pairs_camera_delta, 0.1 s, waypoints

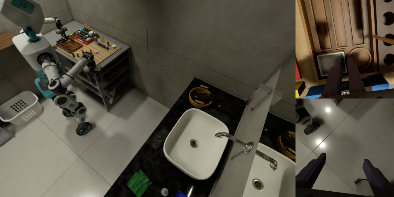R -435 -149 1318, -2 59 80, 100 0 2, 87. L -1051 -743 1968, -3 61 79, -58 63 -51, 13. Base. Camera 2007, 1 -60 -80

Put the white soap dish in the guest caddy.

R: position x=+0 y=-1 z=+1 rotation rx=+0.1 ry=-0.3 rz=-0.4 | L: position x=-2 y=-18 z=-21 rotation rx=+0.4 ry=-0.1 rz=+0.1 grip=+3 | base forward=+0 left=+0 turn_left=+0.0
